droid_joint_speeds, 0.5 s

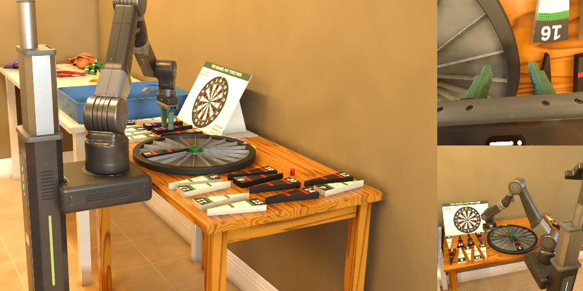R joints -51 44 87 0 49 -129, 426 349 76, 0 -1 -100, 0 100 -1, 55. Torso joints 446. Base. Camera -553 -1919 700, 45 85 -28, 88 -47 2

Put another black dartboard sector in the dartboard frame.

[-0.08, 0.39, -0.81, 0.00, 0.42, 0.06, 0.50, 0.000, 0.000, 0.000, 0.000]
